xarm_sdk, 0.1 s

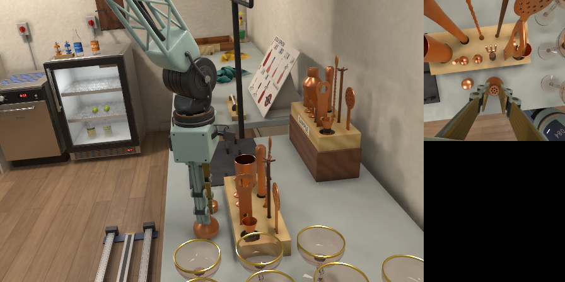R 627 -4 67, 0 0 -100, -84 -55 0, 28. Camera 123 -583 613, 62 66 -43, 69 -71 -8
arm.set_servo_cartesian([626.8, -4.4, 66.6, -179.9, 0.0, -56.6])
arm.set_gripper_position(135)

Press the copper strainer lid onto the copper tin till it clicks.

arm.set_servo_cartesian([633.7, -2.4, 93.0, -179.9, 0.0, -56.1])
arm.set_gripper_position(71)
